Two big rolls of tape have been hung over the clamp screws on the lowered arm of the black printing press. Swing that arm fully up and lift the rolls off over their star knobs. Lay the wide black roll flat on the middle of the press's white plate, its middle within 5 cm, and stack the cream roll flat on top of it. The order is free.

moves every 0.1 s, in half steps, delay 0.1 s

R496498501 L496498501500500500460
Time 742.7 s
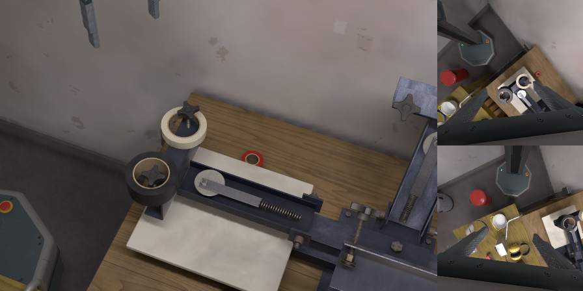C555 R394724376500600500579500562128e317675345 L460731485500600500579500562128e434681563

L497514496500500500460
L502540491500502498460
L507574482497504496460
L511606475497504495460
L513626471495504495460
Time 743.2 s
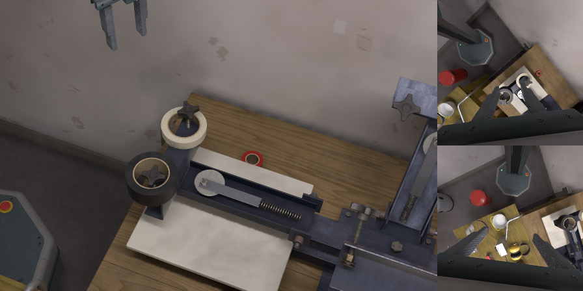C555 R394724376500600500579500562128e317675345 L462742482501600499579499561048e437686563

L512636469495504495460
L512638469495506493481
L512640469496506493500
L512640467496506493500
L514640467497506495500
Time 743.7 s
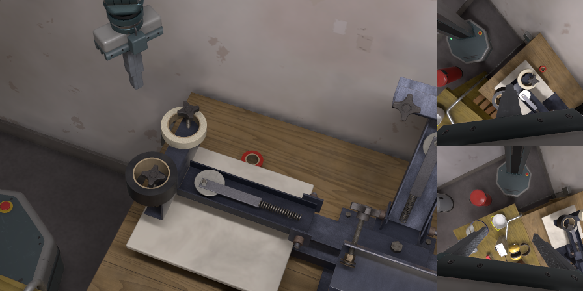C555 R394724376500600500579500562128e317675345 L465771475505600497582497558000e447701561

L514640467495506493500
L514640469493506493500e539604482
L515640471490504490500
L513640471487502488500
L513638473482500481500
